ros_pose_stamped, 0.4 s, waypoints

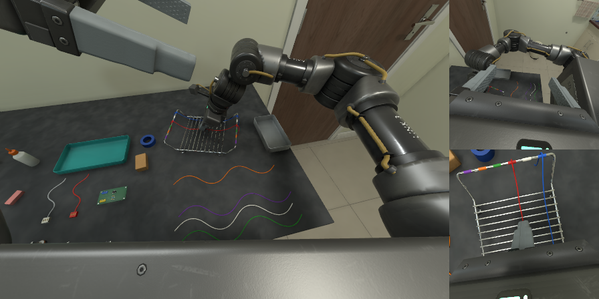R 534 78 843, 12 47 -87, 99 -10 9, 0. L 313 43 1207, 16 -88 -44, -99 -14 -9, 110. Camera 124 -1 1261, 59 -1 -81, -1 -100 0
right_pose: {position: {x: 0.5343, y: 0.0778, z: 0.8429}, orientation: {x: -0.709, y: -0.659, z: -0.213, w: 0.135}}
right_gripper: {position: 0.0000}
left_pose: {position: {x: 0.3125, y: 0.0429, z: 1.2071}, orientation: {x: 0.624, y: -0.575, z: 0.423, w: 0.319}}
left_gripper: {position: 0.1100}

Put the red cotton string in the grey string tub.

right_pose: {position: {x: 0.5347, y: 0.0232, z: 0.9816}, orientation: {x: -0.809, y: -0.529, z: -0.231, w: 0.106}}
right_gripper: {position: 0.0003}
left_pose: {position: {x: 0.3120, y: 0.0429, z: 1.2074}, orientation: {x: 0.624, y: -0.575, z: 0.423, w: 0.319}}
